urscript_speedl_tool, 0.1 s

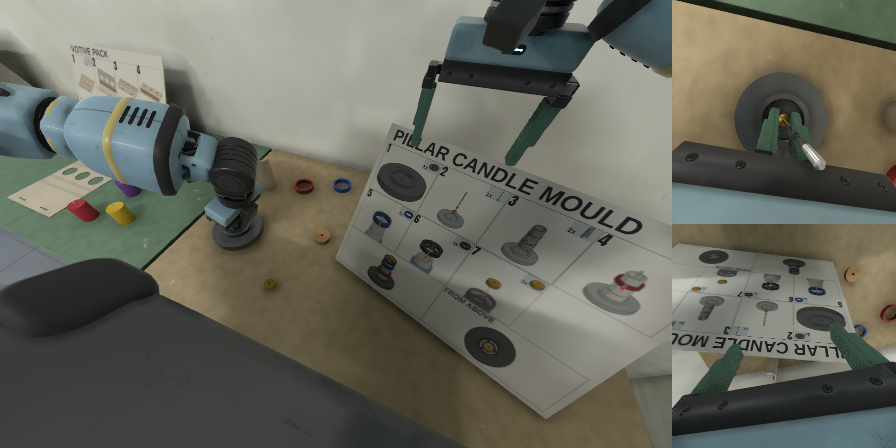R 169 162 274, 0 100 0, -92 0 38, 110. L -243 416 353, -36 91 19, 43 -2 90, 13. Camera 452, 0 77 64, 100 0 0

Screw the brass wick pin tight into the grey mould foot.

speedl(in_tool([0.000, 0.000, 0.000, 0.00, 0.00, 0.00]), a=5) # right
rq_move(0) # right
speedl(in_tool([0.000, 0.001, 0.000, -0.65, -0.02, 1.42]), a=5) # left
rq_move(239) # left
